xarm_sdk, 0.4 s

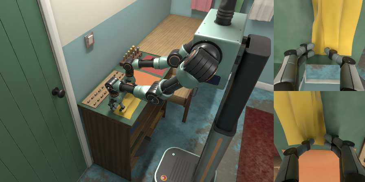R 560 -105 828, -1 3 -100, 100 0 -1, 26, tips 0 -22 146, 12 21 147, -12 20 147. L 549 97 828, -1 -10 -99, -100 0 1, 26, tips 0 22 145, 12 -21 146, -12 -21 147. Base. Camera 5 900 1828, 33 -68 -66, -89 -45 1
right.set_servo_cartesian([560.1, -104.8, 828.1, -179.3, -1.5, 90.1])
right.set_gripper_position(173)
right.move_thumb(0.0, -22.2, 145.5)
right.move_index(11.5, 20.8, 146.5)
right.move_middle(-11.5, 20.4, 146.5)
left.set_servo_cartesian([549.0, 96.6, 827.9, 179.5, -5.8, -89.9])
left.set_gripper_position(175)
left.move_thumb(0.0, 22.5, 145.3)
left.move_index(11.5, -20.7, 146.5)
left.move_middle(-11.5, -20.6, 146.6)
base.move(0.0, 0.0, 0.0)

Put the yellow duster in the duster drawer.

right.set_servo_cartesian([559.7, -104.9, 815.6, -178.8, -0.2, 90.1])
right.set_gripper_position(175)
right.move_thumb(0.0, -22.2, 145.6)
right.move_index(11.5, 21.2, 146.9)
right.move_middle(-11.5, 20.5, 146.6)
left.set_servo_cartesian([547.5, 95.0, 815.9, 179.5, -4.0, -89.9])
left.set_gripper_position(176)
left.move_thumb(0.0, 21.9, 145.3)
left.move_index(11.5, -20.8, 146.5)
left.move_middle(-11.5, -20.7, 146.6)
base.move(0.1, 0.0, 0.0)
